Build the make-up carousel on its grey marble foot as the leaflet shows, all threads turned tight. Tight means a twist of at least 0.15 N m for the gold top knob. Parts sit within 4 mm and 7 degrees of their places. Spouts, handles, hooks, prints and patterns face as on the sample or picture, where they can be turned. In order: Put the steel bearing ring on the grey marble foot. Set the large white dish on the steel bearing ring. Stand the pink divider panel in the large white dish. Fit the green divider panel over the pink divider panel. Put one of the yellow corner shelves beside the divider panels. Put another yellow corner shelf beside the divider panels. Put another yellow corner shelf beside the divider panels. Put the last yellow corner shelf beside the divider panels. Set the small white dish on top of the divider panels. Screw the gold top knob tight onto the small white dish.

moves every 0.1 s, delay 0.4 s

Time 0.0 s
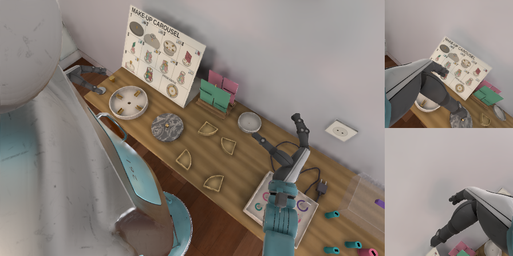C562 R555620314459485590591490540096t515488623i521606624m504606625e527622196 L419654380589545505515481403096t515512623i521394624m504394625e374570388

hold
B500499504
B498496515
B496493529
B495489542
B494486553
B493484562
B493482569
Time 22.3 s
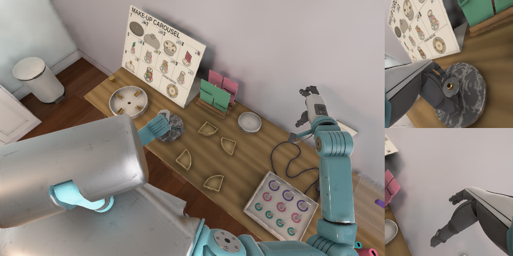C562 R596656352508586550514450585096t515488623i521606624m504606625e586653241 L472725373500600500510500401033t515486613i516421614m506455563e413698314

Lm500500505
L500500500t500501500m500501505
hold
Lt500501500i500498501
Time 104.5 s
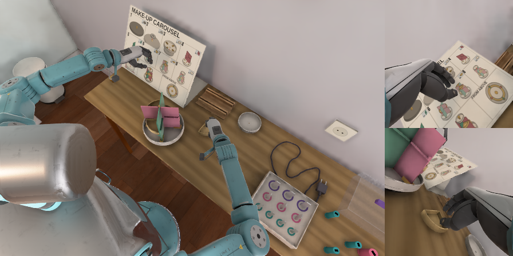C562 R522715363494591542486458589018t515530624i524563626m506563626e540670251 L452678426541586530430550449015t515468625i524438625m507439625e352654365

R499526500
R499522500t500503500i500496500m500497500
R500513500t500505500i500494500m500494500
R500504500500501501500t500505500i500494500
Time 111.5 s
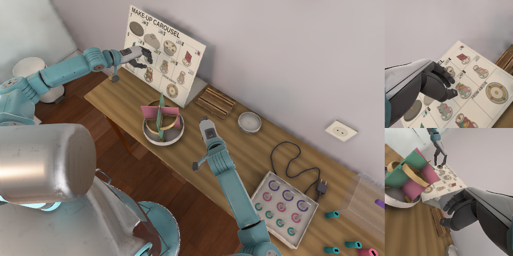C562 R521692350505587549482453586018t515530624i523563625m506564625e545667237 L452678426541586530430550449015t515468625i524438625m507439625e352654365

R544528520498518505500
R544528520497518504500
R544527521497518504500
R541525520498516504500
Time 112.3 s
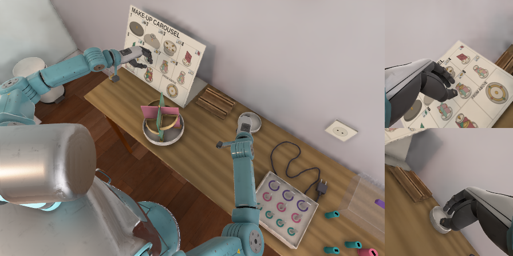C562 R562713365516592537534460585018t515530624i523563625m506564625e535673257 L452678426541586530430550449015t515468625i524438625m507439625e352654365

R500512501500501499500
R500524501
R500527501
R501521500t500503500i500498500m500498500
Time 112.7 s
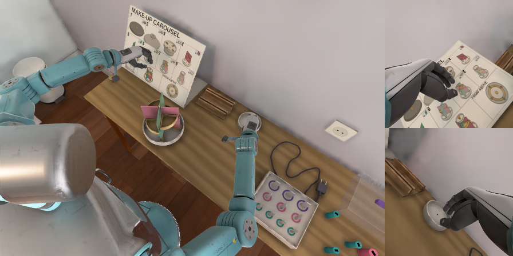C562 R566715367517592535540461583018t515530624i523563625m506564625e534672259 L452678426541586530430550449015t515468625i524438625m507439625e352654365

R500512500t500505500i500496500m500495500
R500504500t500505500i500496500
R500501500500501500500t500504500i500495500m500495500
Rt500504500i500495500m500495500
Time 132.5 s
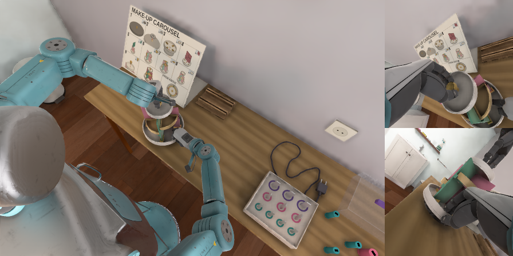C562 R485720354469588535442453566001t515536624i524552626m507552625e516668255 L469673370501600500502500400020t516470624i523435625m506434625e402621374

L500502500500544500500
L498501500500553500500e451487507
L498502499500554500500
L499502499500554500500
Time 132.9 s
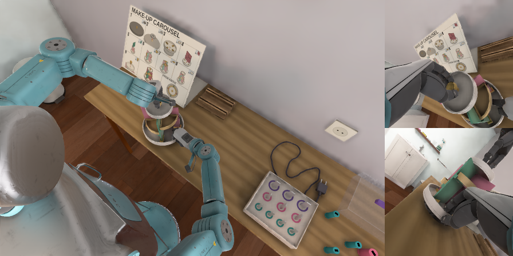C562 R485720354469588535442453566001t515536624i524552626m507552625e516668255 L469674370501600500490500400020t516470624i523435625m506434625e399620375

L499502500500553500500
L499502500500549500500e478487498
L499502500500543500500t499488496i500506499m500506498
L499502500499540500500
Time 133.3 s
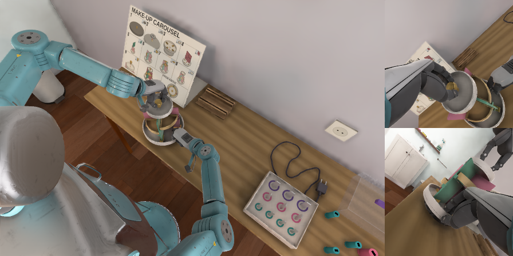C562 R485720354469588535442453566001t515536624i524552626m507552625e516668255 L469673370500600500423500436020t516470625i523435625m506434625e380616376

L499502501499539499500
L500502501500538499500
L500502500500541500500e515516501
L500502500500547500500
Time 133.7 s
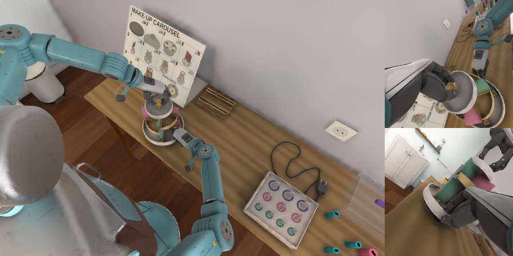C562 R485720354469588535442453566001t515536624i524552626m507552625e516668255 L469674370499600500400499496020t515470624i524435625m506434625e374611376

L500502500500551500500
L500501500500553500500
Rm499494496 L500501499500554500500
L500501499500554501500
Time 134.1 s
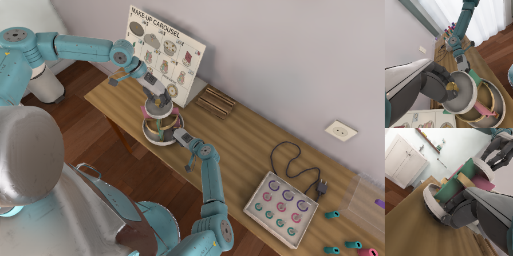C562 R485720354469588535442453566001t515536624i524552626m507552625e516668255 L469674371500600501415500553020t515470624i524436625m506434625e380616376

L500501499500554501500e556495490
L501501500500555501500
L501501500501555500500
L500501499501554500500e541493484
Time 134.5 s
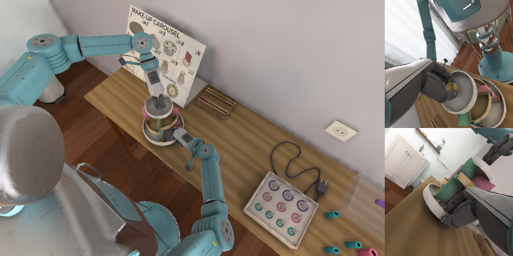C562 R485720354469588535442453566001t515536624i524551626m506552624e516668255 L468674371501600500476500597020t515470624i524436625m506434625e399620375

L500501499501554501500e534486484
L501501500501554501500e527481486
L501501500500544501500t500493498i499503499m500503499
L500501500500524501500t500499500i500501500m500501500
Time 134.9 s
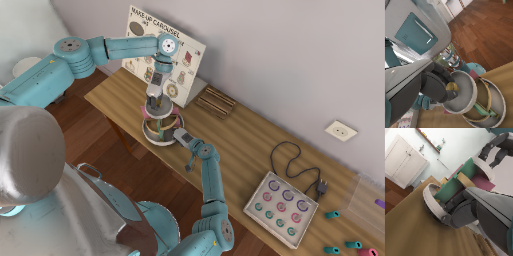C562 R485720354469588535442453566001t515536624i524551626m506552624e516668255 L469674371501600500552499585020t515470624i524436625m506434625e419617369

L499501500500508500500t500501500i500499500m500499500
Lt500501500i500498500m500498500
Lt500501500i500497500m500497500
Lt500502500i500497500m500497500
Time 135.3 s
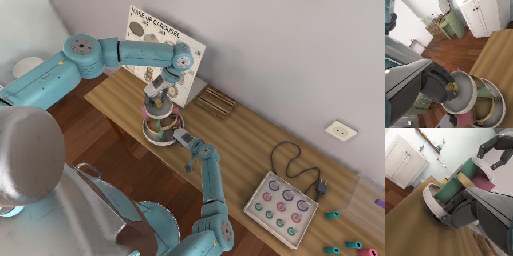C562 R485720354469588535442453566001t515536624i524551626m506552624e516668255 L469674371500600500590500543021t515471624i524436625m506434625e426612365

Lt500504500i500497500m500497500
hold
hold
L500500500500484500500i500499500
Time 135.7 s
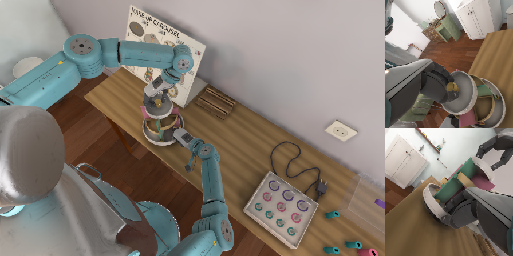C562 R485720354469588535442453566001t515536624i524551626m506552624e516668255 L469674371501600500592500540026t515473625i524433625m506431625e426612365

L500500500500462500500i500499500
L499500500500449500500e481505511
L499500500500446500500
L500499499500446500500i500499500
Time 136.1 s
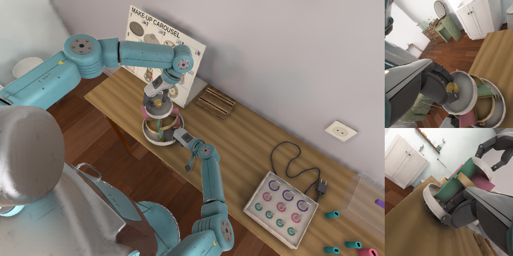C562 R485720354469588535442453566001t515536624i524551626m506552624e516668255 L469674371501600500588499548031t515477625i524431625m506430625e426612365

L500500499499445500500e454502517
L499500500499445499500
L499500500500445499500e444497513
Ri498495498m499493496 L499500499500445499500
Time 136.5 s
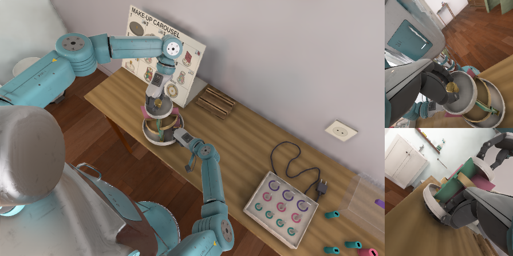C562 R485720354469588535442453566001t515536624i524551626m506552624e516668255 L469674371500600501530499596032t515477625i524430625m506430625e415615371

L500500499499446499500e450492505
L500500499499450499500
L500500499500454499500e467482499
L500499499500458500500
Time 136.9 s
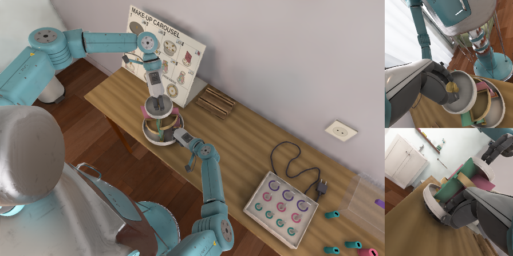C562 R485720354469588535442453566001t515536624i524552626m506552624e516668255 L469674371500600501451499587032t515477625i524429625m506430625e393614377

L500499499499462500500
L500500499499466499500
L500500499499468499500e492497499
L500500498500465500500e495515500
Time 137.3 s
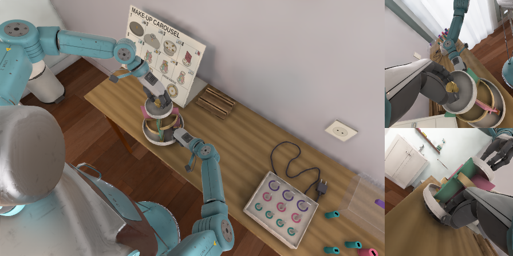C562 R485720354469588535442453566001t515536624i524552626m506552624e516668255 L469674371500600501407499536032t515477625i524429625m506430625e379607377

L501501500500460500500e498526501
L502499502500456499500
L502499501500452500500
L502499501500447500500
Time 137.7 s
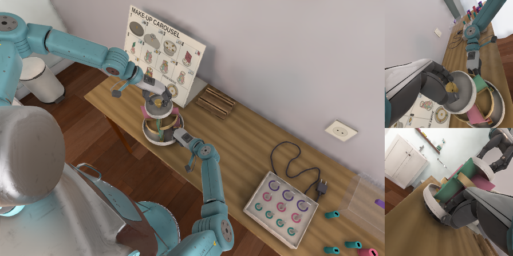C562 R485720354469588535442453566001t515536624i524552626m506552624e517668255 L468674370499600500401499487032t515477625i524429625m506430625e375606376

L501500501500445500500
L500500500500445500500t500496500i500502500m500503500e551507496
L500500500501445500500t500494500i500504500m500504500e553504493
L501500500501450501500m500504500e548500491
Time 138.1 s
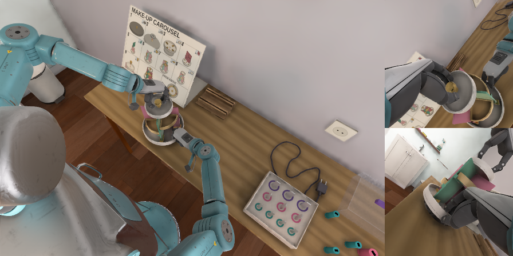C562 R485720354469588535442453566001t515536624i524552626m506552624e517668255 L469674370500600499433499426032t515477625i524429625m506430625e384613377

L501500500500469501500t500495500i500504500m500504500e531496493
L501499500500493501500t500500499i500504500m500499500
L500500500500523501500t500501500i500504500m500499500e483491505
L500501499500545500500t501497499i499500500m500502499
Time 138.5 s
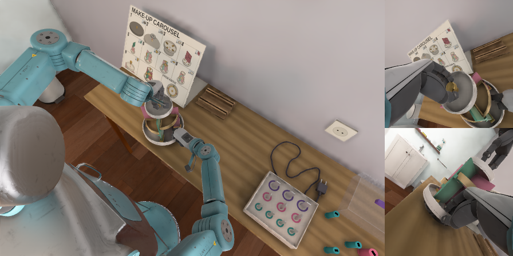C562 R485720354469588535442453566001t515536624i524552626m506552624e516668255 L469674370501600500504500400025t515472625i524432625m506433625e404615375

L499500499500555500500t501491498i499501499m500505499
L498500499500557500500t501487497i499503499m500507498
Rt500511497m500492496 L499500500500557500500t500486496i500505498
L499500500500555500500t499488497m500507498e458491499
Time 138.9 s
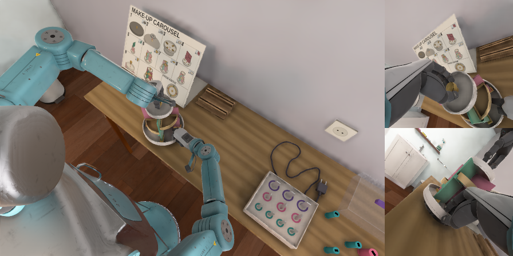C562 R485720354469588535442453566001t515536624i524552626m506552624e516668255 L470674370500600500481500402024t515472624i524436625m506432625e399612376

L499500500500549500500
L500500500499543499500e487483498
L500500500499539499500e497477499
Re500500499 L500500502500535499500
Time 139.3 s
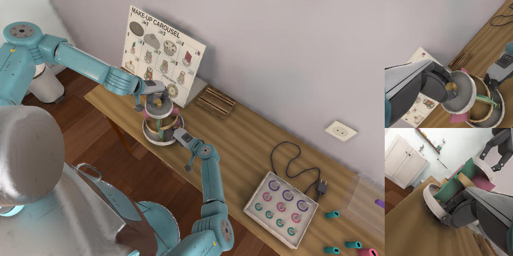C562 R485720354469588535442453566001t515536624i524552626m506552624e516668255 L469674370499600500421500439020t516470624i524435625m507433625e383611377

L500500502500533500500
L500500501500533500500
L500500499500537500500
L500500500500542500500
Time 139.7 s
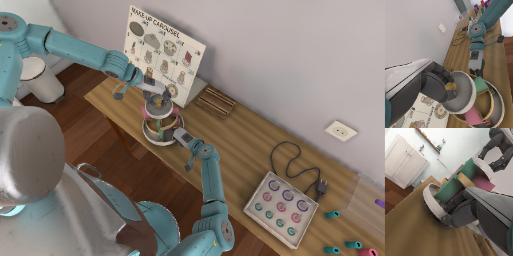C562 R485720354469588535442453566001t515536624i524552626m507552624e517668255 L469674370500600500400500503020t516470624i524436624m507433625e377602376

L500500500500546500500
L500500500500551500500e540512499
L501500499500555500500
L501500499501557500500
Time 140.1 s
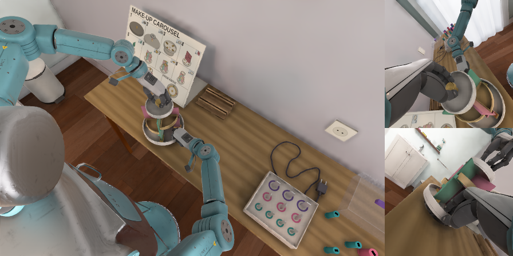C562 R485720354469588535442453566001t515536624i524552626m506552624e517668255 L469674371500600500416500553020t516470624i524436624m507433625e382609377

L501500500501557500500e557502488
L500500500501557500500
Ri499496498 L500499500501558501500
L500499500501558501500e543495480
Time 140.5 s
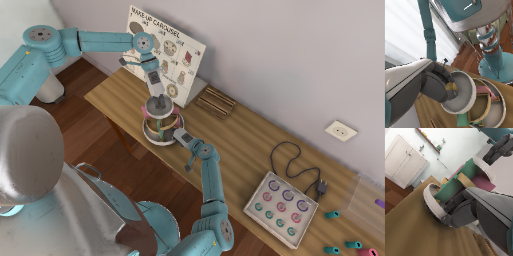C562 R485720354469588535442453566001t515536624i524552625m506552624e516668255 L469674371501600500477500597020t516470624i524436624m507433625e401614375

L501500500502557501500
L501499500502557500500
L500500500502550501500t499493498i499502500m500505498e513490492
R500499500 L500500500502530501500t500498500i500501500m500501500
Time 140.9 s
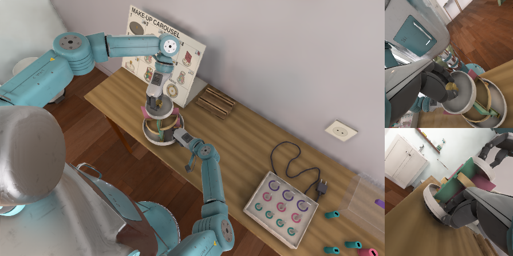C562 R485720354469588535442453566001t515536624i524551625m506552624e516668255 L469674371501600499557500582020t516470624i524436624m507433625e421613368

L500499500501511500500t500501500i500499500m500499500
L500500500t500501500i500499500m500498500
L500500501t499502500i500498500m500498500
Lt499502500i500497500m500497500
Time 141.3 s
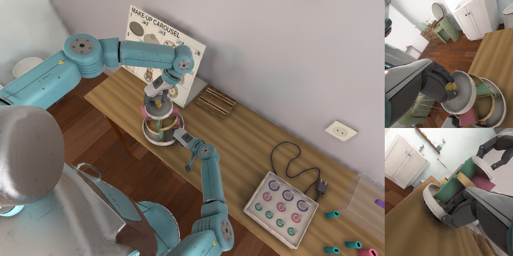C562 R485720354469588535442453566001t515536624i524552625m506552624e516668255 L469674371500600500595500530021t516470624i524436625m507433626e427610365

Lt499503500i500496500
Lt499503500i500498500
Lt500501500i500501500
Ri499497499 L500500500500488500500t500502500i500501500
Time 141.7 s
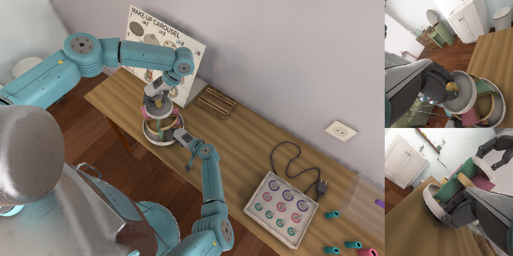C562 R485720354469588535442453566001t515536624i524552625m506552624e516668255 L469674371501600500596499528026t516473625i524433625m507430626e427610365

L499500500500466500500i500499501
L499500500500450500500
L499500501500444500500t500501500m500501500e479506513
L499500500499444500500i500499500
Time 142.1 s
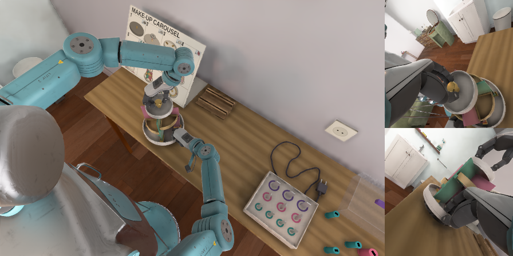C562 R485720354469588535442453566001t515536624i524552625m507552624e516668255 L469674371501600500594499534030t516475625i524432625m507429626e427610365

L499500500499444500500e458501518
L499500499499443500500
L499500499500443500500
L500500499500444499500e443496512
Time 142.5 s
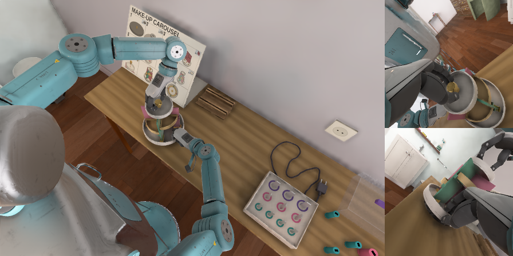C562 R485720354469588535442453566001t515536624i523552625m507552624e516668255 L469674371501600501543499590032t515476624i524430626m507429626e418613370

L500500500500444499500
L500499499499446499500e450489503
L500500499499450499500e460481500
L500500499500455499500
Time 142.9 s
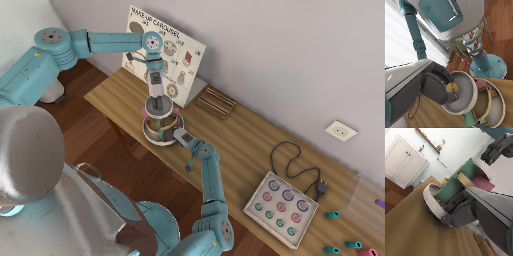C562 R485720354469588535442453566001t515536624i523552625m507552624e516668255 L469674371500600501462499593032t515476624i524430625m507430626e397613376

L500500499500461499500
L500499499500466499500
L500500499499469500500
L500500498499469500500e497497499
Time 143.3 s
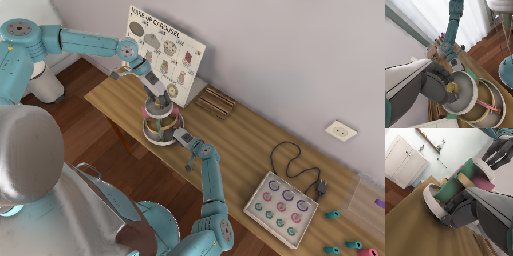C562 R485720354469588535441453566001t515536624i523552625m507552624e516668255 L469674371500600500413499549032t515476624i524430625m507430626e383608377

L500500498499467500500e494517501
Re501500499 L501500500500464500500e497527501
L501500502500460500500
L501499502500453499500
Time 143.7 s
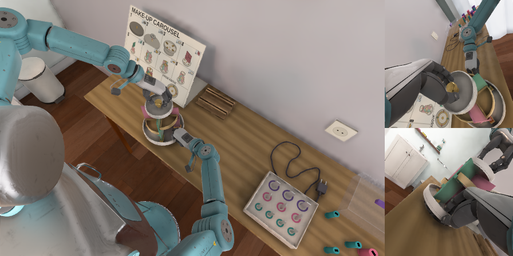C562 R485720354469588535442453566001t515536624i523552625m507552624e516668255 L469674370500600500400500496032t515476624i524430625m507430626e377600376

L501500501500447499500
L502499501501443500500
L502500500500443500500t500496500i500504500m500505500e554509496
L501500500500443500500t500495500i500505500m500506500
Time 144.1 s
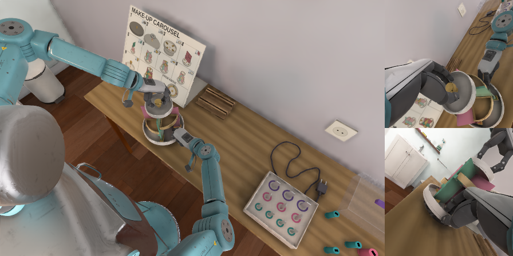C562 R485720354469588535442453566001t515536624i523552625m507552624e517668255 L469674370500600499419499441032t515476624i524430625m507430626e380609377

L500500500500450501500t500495500i500505500m500506500e546503491
L499501499500470501500t500495500i500505500m500505500e529495493
L500501499500496501500t500497499i499501499m500503498
L499501500500526501500t501492498i499503499m499505498e481491505
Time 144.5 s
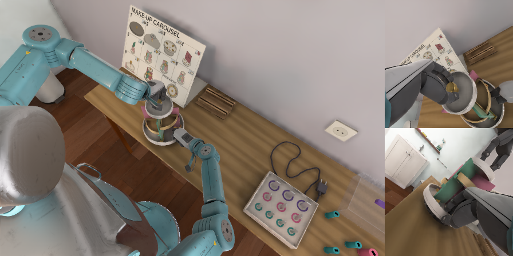C562 R485720354469588535442453566001t515536624i523552625m507552624e517668255 L470674371502600500489500401026t516474625i524433625m507433626e400614375

L499501499500547500500t501488496i499504498m499507496
L499500499500555500500i499505499
L499500499500557500500t500488497i499506499m500508498
L499500500500557500500
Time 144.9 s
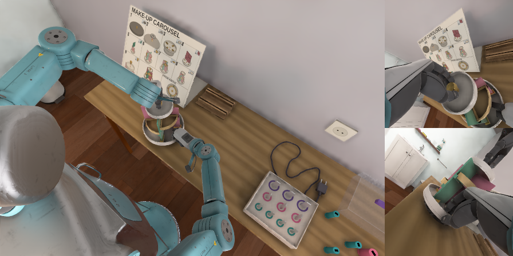C562 R485720354469588535441453566001t515536624i523552625m507552624e516667255 L470674370501600500507500400022t516472625i524435625m507434626e406612374

L499500500500555500500m500508498e459491499
L499501500500549499500t499488497
L500501499499543499500e489482498
L500501500499538500500e500476499
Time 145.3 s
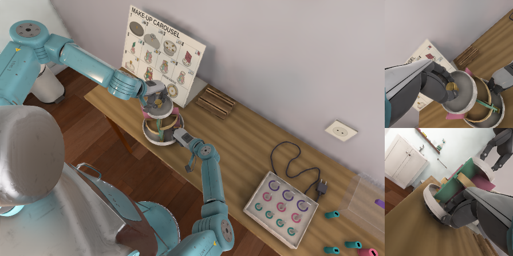C562 R485720354469588535442453566001t515536624i523552625m507552624e516668255 L469674370500600500434500425020t516471624i523436625m506435626e388610377

L500500501500534500500
L500500502500532500500
L500500501500532500500
L500501500500536500500
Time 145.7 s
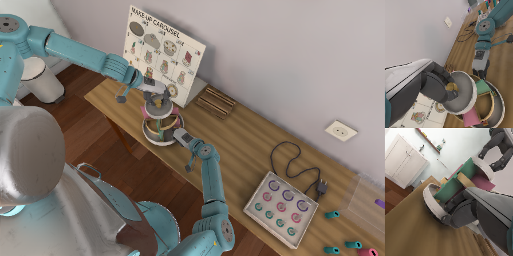C562 R485720354469588535442453566001t515536624i523552625m507552624e517668255 L469674370500600500400500492020t515471624i523436625m506435626e377602376

L500501500500541500500e520519502
L500500500500546500500
L500500500500551499500
L500500500500555499500e548509496
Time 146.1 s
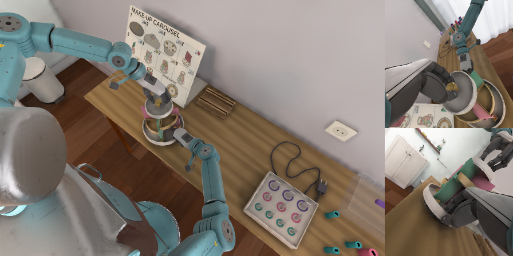C562 R485720354469588535441453566001t515536624i523552625m507552624e517668255 L469674370500600500408500539020t515471624i523436625m506435626e380606377

L500500500501557500500
L501500500501557500500
L501500500501557500500e555500484
L501500500502557500500
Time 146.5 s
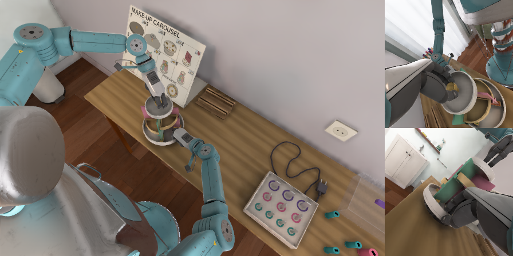C562 R485720354469588535442453566001t515536624i523552625m507552624e517668255 L469674371501600499457501590020t515471624i523436625m506435626e395612376

L500500501502557501500
L500500501502557501500e534495483
L501500500502557500500
L501500500502550500500t499492498i500503499m500505498e514489492
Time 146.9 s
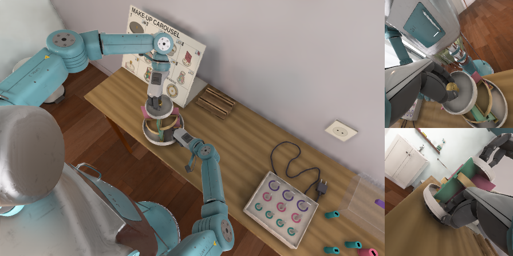C562 R485720354469588535442453566001t515536624i523552625m507552624e517668255 L469674371502600499538500592020t515471624i523437625m506435626e417613370

L501500501502530500500t500498500i500501500m500501500
L500500502502511500500t500501500i500499500m500499500
L500500501501503500500t500501500i500498500m500498500
Lt499502500i500498500m500498500
